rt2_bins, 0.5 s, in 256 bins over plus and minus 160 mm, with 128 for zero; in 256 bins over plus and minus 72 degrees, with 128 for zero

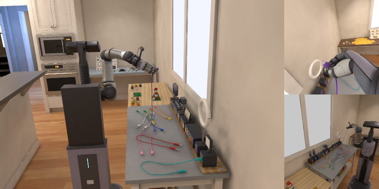R -164 -471 1322, -4 -88 -47, -100 5 -1, 7, tips 15 30 104, 15 51 106, 3 49 104, -10 43 101. Base. Camera -1514 -333 1582, 96 -4 -29, -5 -100 -4

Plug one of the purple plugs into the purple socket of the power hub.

0 124 127 131 127 128 131 255 128 128 128 128 128 128 128 128 128 128 128 128 128 128 128
